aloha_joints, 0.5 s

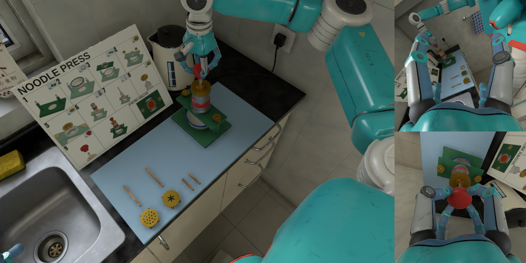R joints 79 69 -65 85 95 -97 69, 511 -375 264, 0 -2 -100, 81 -59 1, 37, tips 0 -26 122, 25 0 122, 0 24 122, -26 0 122. L joints 28 42 0 109 -51 85 -120, 365 188 341, -22 -97 -14, -93 16 34, 126, tips 0 73 123, 73 0 123, 0 -73 123, -73 0 123. Torso joints 492. Base. Camera 158 40 771, 37 -41 -83, -76 -65 -1
[0.493, 0.733, 0.000, 1.909, -0.894, 1.477, -2.086, 1.00, 0.000, 0.073, 0.123, 0.073, 0.000, 0.123, 0.000, -0.073, 0.123, -0.073, 0.000, 0.123, 1.387, 1.202, -1.134, 1.479, 1.664, -1.689, 1.206, 0.29, 0.000, -0.026, 0.122, 0.025, 0.000, 0.122, 0.000, 0.024, 0.122, -0.026, 0.000, 0.122, 0.492, 0.000, 0.000, 0.000]

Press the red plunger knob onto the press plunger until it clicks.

[0.493, 0.733, 0.000, 1.909, -0.894, 1.477, -2.086, 1.00, 0.000, 0.073, 0.123, 0.073, 0.000, 0.123, 0.000, -0.073, 0.123, -0.073, 0.000, 0.123, 1.363, 1.199, -1.135, 1.486, 1.659, -1.664, 1.208, 0.17, 0.000, 0.003, 0.105, -0.013, 0.000, 0.096, 0.000, -0.015, 0.094, 0.014, 0.000, 0.095, 0.492, 0.000, 0.000, 0.000]
